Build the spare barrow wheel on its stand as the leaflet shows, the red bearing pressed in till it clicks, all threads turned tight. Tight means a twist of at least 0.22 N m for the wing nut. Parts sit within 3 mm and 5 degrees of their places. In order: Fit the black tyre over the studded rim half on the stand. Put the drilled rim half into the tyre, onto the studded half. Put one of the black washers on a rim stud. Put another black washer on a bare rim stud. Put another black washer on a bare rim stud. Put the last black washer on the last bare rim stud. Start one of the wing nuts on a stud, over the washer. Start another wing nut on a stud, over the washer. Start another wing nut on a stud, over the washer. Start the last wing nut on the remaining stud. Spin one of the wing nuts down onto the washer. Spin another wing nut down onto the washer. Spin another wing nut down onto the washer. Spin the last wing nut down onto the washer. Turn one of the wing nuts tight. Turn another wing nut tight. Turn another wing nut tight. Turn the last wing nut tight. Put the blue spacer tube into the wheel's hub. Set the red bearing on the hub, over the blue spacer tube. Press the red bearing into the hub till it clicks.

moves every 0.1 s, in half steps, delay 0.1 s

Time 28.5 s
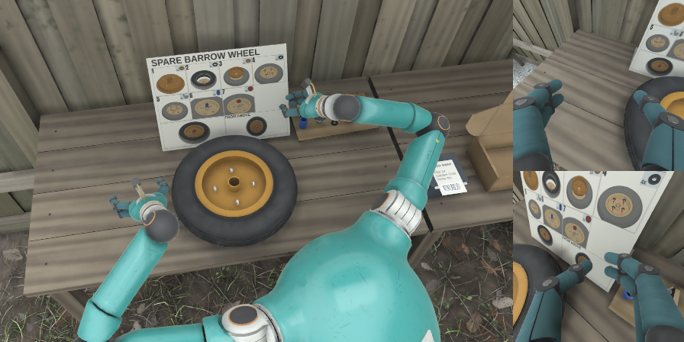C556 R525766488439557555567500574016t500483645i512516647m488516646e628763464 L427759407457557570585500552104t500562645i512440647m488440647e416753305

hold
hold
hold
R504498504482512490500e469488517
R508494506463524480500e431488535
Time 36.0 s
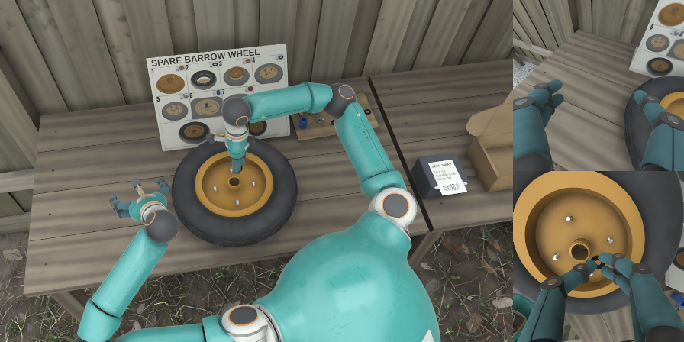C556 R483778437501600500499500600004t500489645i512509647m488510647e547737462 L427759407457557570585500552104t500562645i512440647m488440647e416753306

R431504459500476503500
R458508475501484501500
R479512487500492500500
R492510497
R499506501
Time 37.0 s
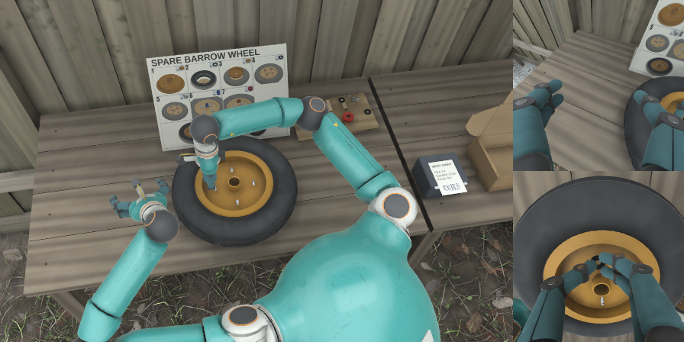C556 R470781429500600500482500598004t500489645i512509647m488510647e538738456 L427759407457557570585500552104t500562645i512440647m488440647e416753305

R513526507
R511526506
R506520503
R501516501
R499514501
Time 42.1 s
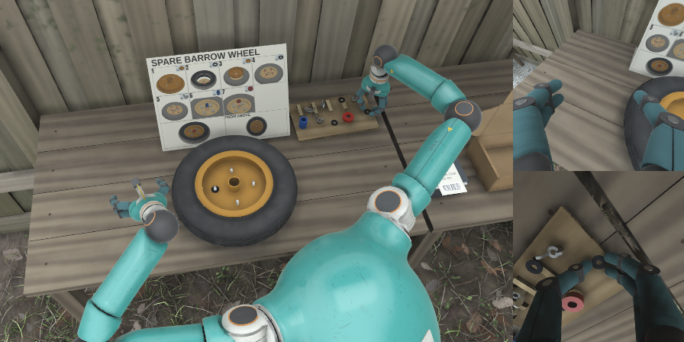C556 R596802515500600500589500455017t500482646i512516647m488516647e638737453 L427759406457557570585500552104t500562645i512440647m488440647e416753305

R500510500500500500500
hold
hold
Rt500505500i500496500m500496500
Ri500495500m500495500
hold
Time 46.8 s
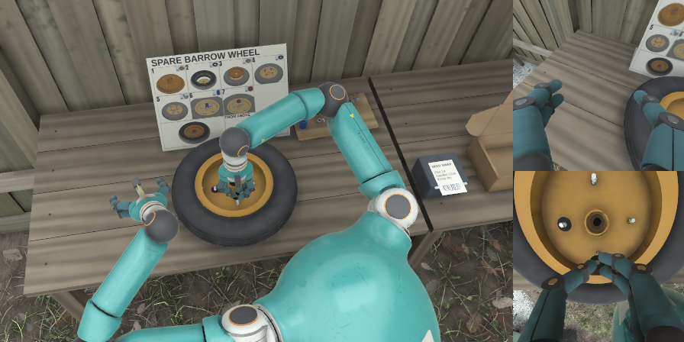C556 R489780418500600500598500518002t500489646i512508647m488509646e550730461 L427759407457557570585500552104t500562645i512440647m488440647e416753305

hold
R501518501
R503532503
R503532500
R500520500
R500516500
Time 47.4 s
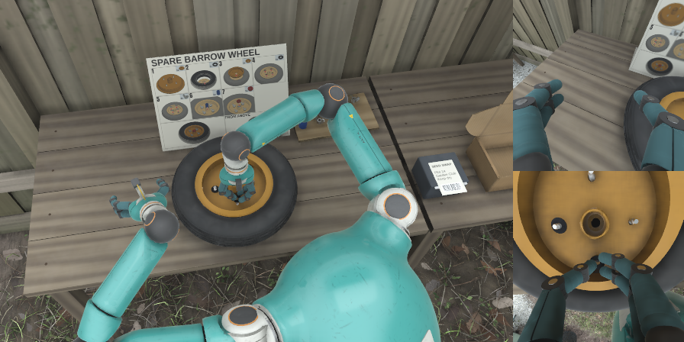C556 R489786419500600500598500518002t500489646i512508647m488509646e550733462 L427759407457557570585500552104t500562645i512440647m488440647e416753305

R500514500
R500510500
hold
hold
R500502500
R500504500t500508497i500496498m500496498
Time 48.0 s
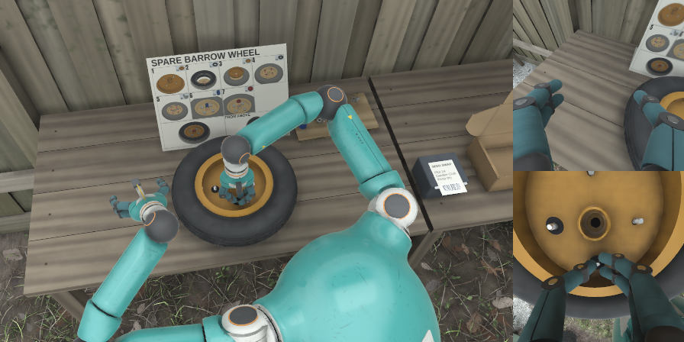C556 R489788418500600500598500518002t500489646i512508647m488509646e550735462 L427759407457557570585500552104t500562645i512440647m488440647e416753305

R501506501t500500498i500503499m500503499
R501502501t500494500i500508500m500507500
R501482501t500493500i500508500m500508500
R503460503t500492501
R511448514501506501500t500496500m500503500
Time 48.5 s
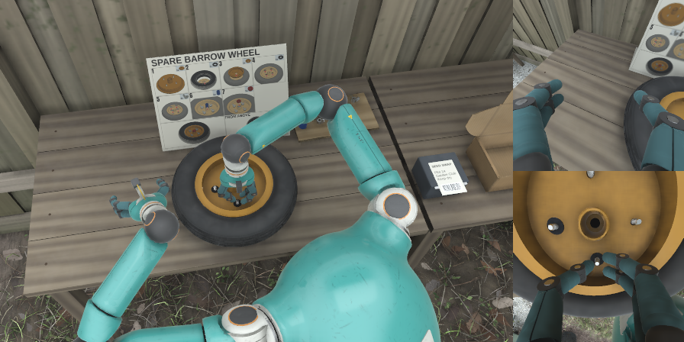C556 R489784419500600500598500518016t500483645i512516646m488516646e550733462 L427759407457557570585500552104t500562645i512440647m488440647e416753305

R527452533500514500500t500499500
R550470561500526500500t500501500
R569488586500534500500e598494532
R578498598500538500500e610500531
R581498598499540499500e610504523
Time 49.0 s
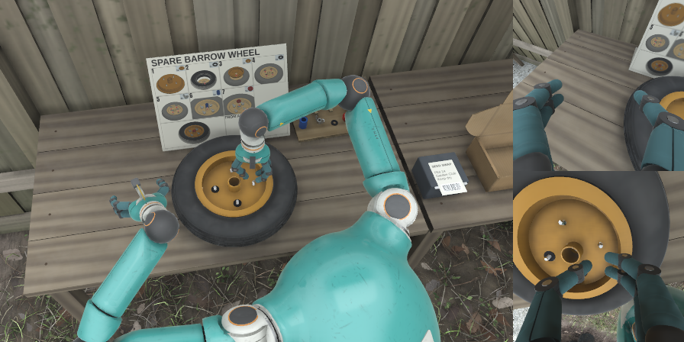C556 R504777437499600500600501493017t500482646i512517647m488517646e571730468 L427759407457557570585500552104t500562645i512440647m488440647e416753305

R579500596499540499500
R578500598501540499500
R579498599501540499500
R579502599501540499500
R578506598500540500500
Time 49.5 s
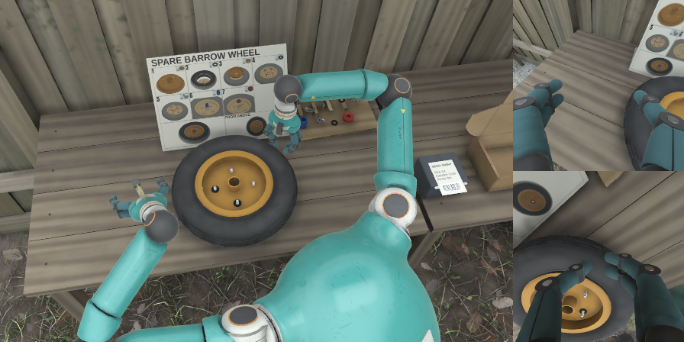C556 R525777463500600500590500456017t500482646i512517647m488517646e598733470 L427759407457557570585500552104t500562645i512440647m488440647e416753305

R579510596500540500500e575506484
R579514596501540499500e565504483
R576518596501540499500e555508484
R576524596501540499500e549510484
R578526595501538499500
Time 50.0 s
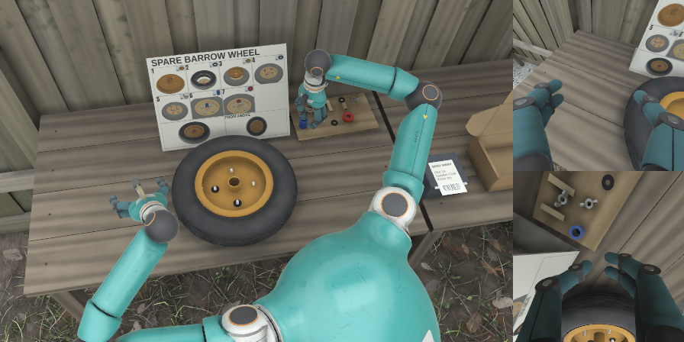C556 R546782490500600500567500426017t500482646i512517647m488517646e616735466 L427759407457557570585500552104t500562645i512440647m488440647e416753305

R576524593500538500500
R575524595500540500500
R576526596501540499500
R576526593501538499500
R569524583503534500500
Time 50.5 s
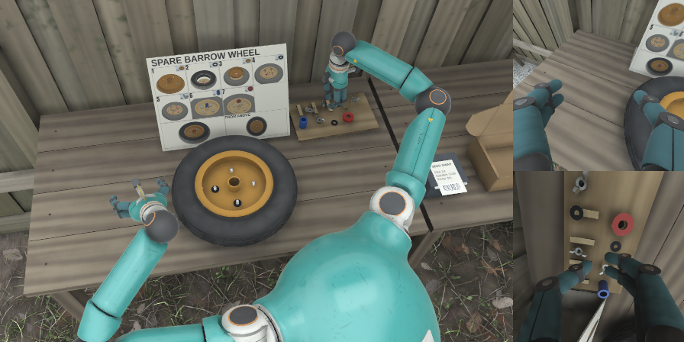C556 R567788516500600499536499407017t500482646i512517647m488517646e620739465 L427759407457557570585500552104t500562645i512440647m488440647e416753305

R557522571503528500500
R535524544501518499500
R516526521501510499500
R504520507
R501512501
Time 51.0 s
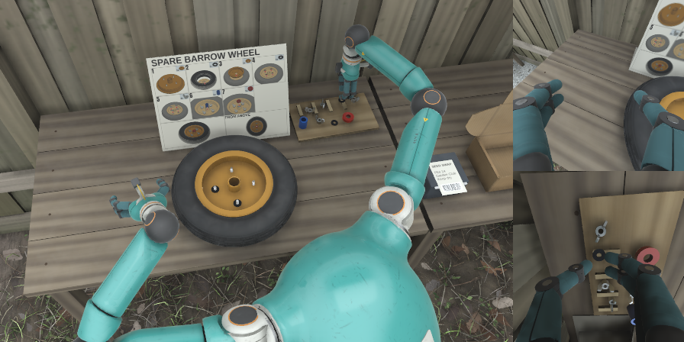C556 R575795527500600500521500402017t500482646i512517647m488517646e619741466 L427759407457557570585500552104t500562645i512440647m488440647e416753305

hold
hold
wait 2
R499510499500514500500
R497520497500528500500
R500526497500522500500e503496497
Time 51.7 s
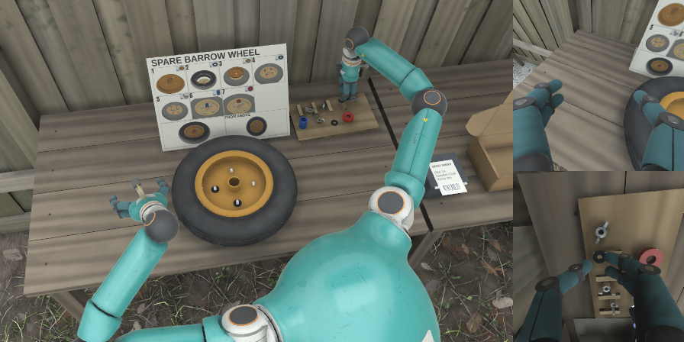C556 R575797527500600500514500401017t500482646i512517647m488517646e619742466 L427759407457557570585500552104t500562645i512440647m488440647e416753305

R501526499e503496497
R500516500e501500499
Re501502499
hold
hold
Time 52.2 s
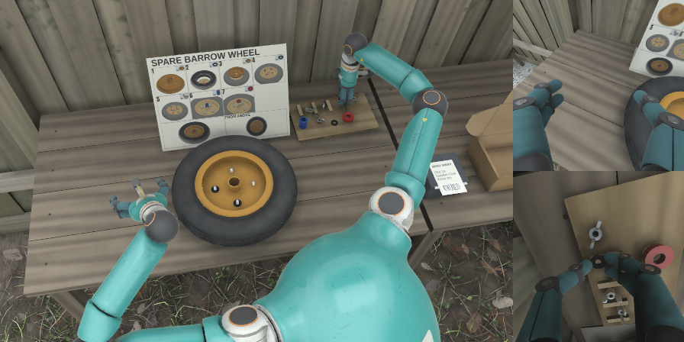C556 R575801526500600500507500400017t500482646i512516646m488517646e619741466 L427759406457557570585500552104t500562645i512440647m488440647e416753306

Rt500504500i500497501m500497500
Rt500505500m500496501
Rt500505500
Rt500505500i500495500m500495500
Rt500505500i500495500m500494500
Rt500505500i500495500m500494500
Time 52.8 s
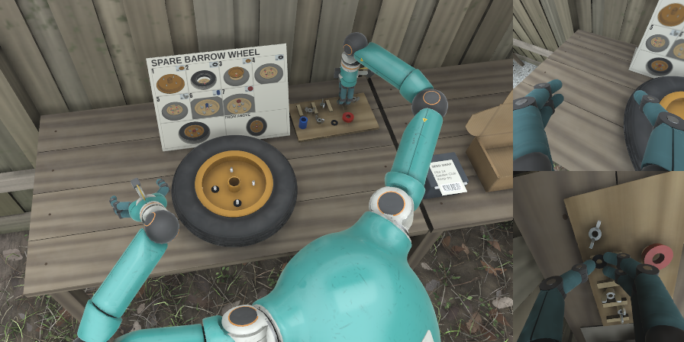C556 R575800526500600500507500400007t500488646i512514647m488512647e619741466 L427759406457557570585500552104t500562645i512440647m488440647e416753306

Rt500503500i500495500m500494500
Rt500501499i500499500m500498499
Rt500505498i500497499m500497498
Rt500509496i500494498m500494497
R500504500t500511495i500493497m500492496
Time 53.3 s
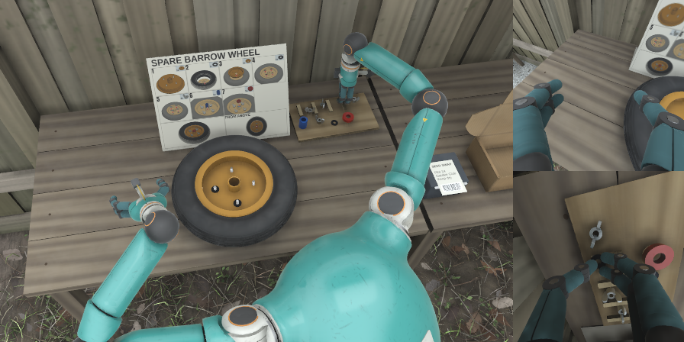C556 R575800526500600500507500400002t500490646i512511647m488508647e619741466 L427759406457557570585500552104t500562645i512440647m488440647e416753306

R500496500t500511495
R500488500i500493497
R500480500
R500476500
R500484500
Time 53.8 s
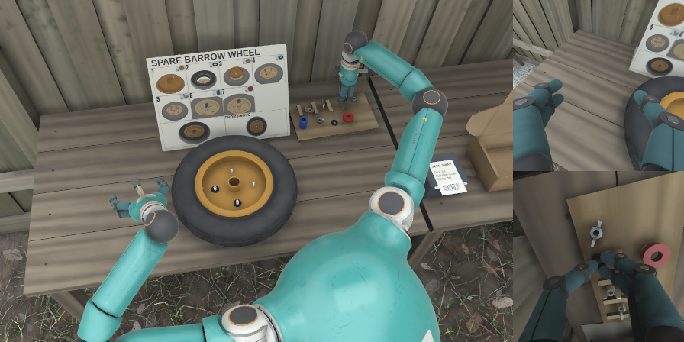C556 R575798526500600500507500400002t500490646i512511646m488507646e619740466 L427759407457557570585500552104t500562645i512440647m488440647e416753306

R500494500
hold
hold
R494476494500496500500
R484456482500490500500
R459458453500476500500
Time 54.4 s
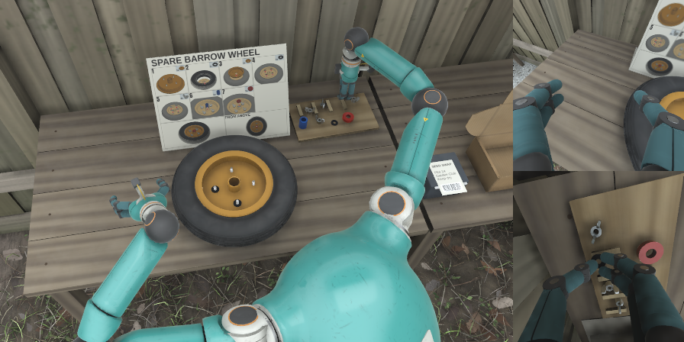C556 R574793525500600500509500400002t500490646i512511646m488507646e619739465 L427759407457557570585500552104t500562645i512440647m488440647e416753306

R432472426500462500500
R419476414499454501500
R417476411497452500500
R415478412499452499500
R414478414500452500500
